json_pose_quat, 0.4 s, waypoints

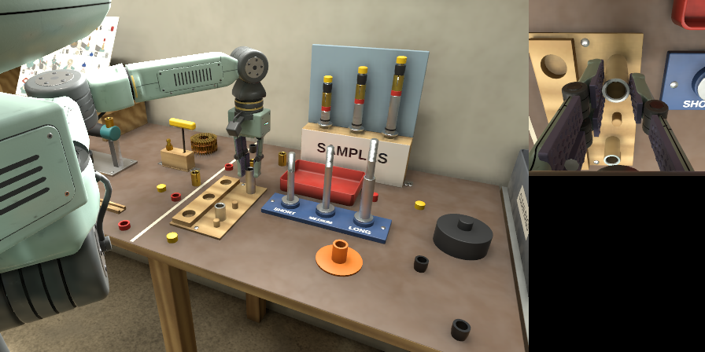R 773 60 833, 0 0 -100, 1 -100 0, 23. Base. Camera 66 -329 1236, 79 39 -47, 44 -90 -1
{"arm": {"position": [0.773, 0.060, 0.833], "rotation": [0.002, -1.000, -0.005, 0.001], "gripper": 0.023}, "base": [0.000, 0.000, 0.000]}

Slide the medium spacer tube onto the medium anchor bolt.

{"arm": {"position": [0.773, 0.060, 0.836], "rotation": [0.003, -1.000, -0.004, 0.002], "gripper": 0.000}}
